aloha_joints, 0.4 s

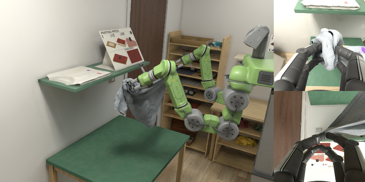R joints 21 16 61 85 145 139 31, 610 -323 1390, 82 -1 -57, 1 100 0, 0, tips 18 7 143, 18 22 144, -18 4 147, -18 -5 147. L joints 19 5 80 70 61 -126 126, 616 307 1391, 82 -1 -57, -1 -100 0, 3, tips 17 31 146, 18 11 139, -18 10 141, -18 29 145. Torso joints 834. Base. Camera -74 1514 1854, 45 -83 -33, -87 -49 5
[0.329, 0.079, 1.403, 1.226, 1.060, -2.198, 2.206, 0.02, 0.017, 0.031, 0.146, 0.018, 0.011, 0.139, -0.018, 0.010, 0.141, -0.018, 0.029, 0.145, 0.368, 0.275, 1.070, 1.491, 2.529, 2.418, 0.536, 0.00, 0.018, 0.007, 0.143, 0.018, 0.022, 0.144, -0.018, 0.004, 0.147, -0.018, -0.005, 0.147, 0.834, 0.000, 0.000, 0.000]

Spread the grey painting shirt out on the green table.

[0.329, 0.253, 1.531, 0.984, 1.119, -2.291, 2.281, 0.00, 0.018, -0.001, 0.134, 0.018, 0.039, 0.115, -0.018, 0.039, 0.115, -0.018, -0.012, 0.126, 0.368, 0.442, 1.167, 1.300, 2.422, 2.566, 0.444, 0.00, 0.018, 0.028, 0.126, 0.018, -0.016, 0.124, -0.018, -0.038, 0.112, -0.018, 0.038, 0.112, 0.833, 0.000, 0.000, 0.000]
